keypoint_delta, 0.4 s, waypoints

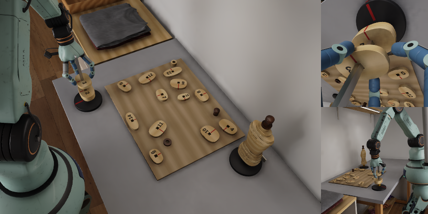R -300 832 777, 20 94 -27, 48 14 87, 60, tips 0 -39 146, 30 17 146, -35 20 146. Base. Camera 961, 2 80 60, 100 -2 0

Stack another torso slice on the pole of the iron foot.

R501544500506503514491498487t500503500i500500500m505497500 B500500500
